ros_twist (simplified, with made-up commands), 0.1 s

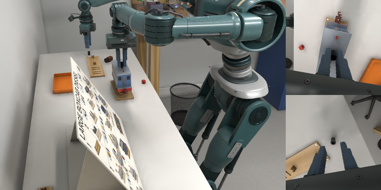R 522 -532 910, 0 -1 -100, -31 -95 1, 30. L 423 -75 986, 0 -1 -100, 100 0 0, 12. Base. Camera 610 1044 1485, -21 -84 -49, -97 24 0

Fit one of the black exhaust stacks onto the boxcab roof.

right_twist: {linear: {x: 0.000, y: 0.000, z: 0.000}, angular: {x: 0.00, y: 0.00, z: 0.00}}
right_gripper: {position: 0.030}
left_twist: {linear: {x: 0.000, y: 0.000, z: -0.020}, angular: {x: 0.00, y: 0.00, z: 0.00}}
left_gripper: {position: 0.000}
cmd_vel: {linear: {x: 0.000, y: 0.000}, angular: {z: 0.00}}
